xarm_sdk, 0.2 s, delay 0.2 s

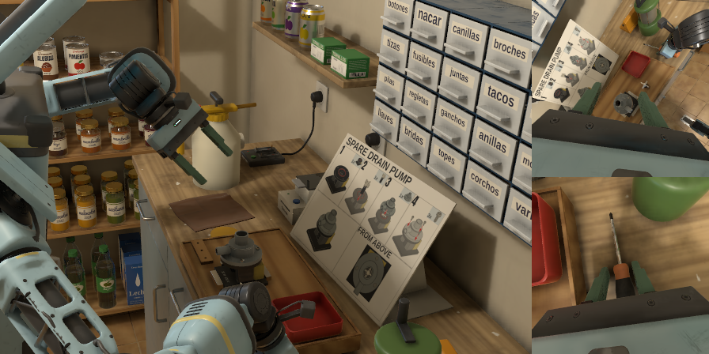R 496 -332 22, 53 -9 -84, 1 -99 11, 40. L 400 -65 347, 63 -31 -71, -77 -35 -54, 66. Base. Camera 79 -1225 877, 32 85 -42, 94 -33 3
right.set_servo_cartesian([496.4, -332.3, 21.6, 172.7, -32.0, 4.2])
right.set_gripper_position(310)
left.set_servo_cartesian([400.2, -64.9, 347.5, -142.9, -27.1, -84.7])
left.set_gripper_position(510)
base.move(0.0, 0.0, 0.0)

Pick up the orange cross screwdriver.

right.set_servo_cartesian([497.2, -332.8, 19.2, 172.7, -32.0, 4.2])
left.set_servo_cartesian([400.4, -64.7, 347.2, -143.0, -27.1, -84.7])
base.move(0.0, 0.1, 0.0)
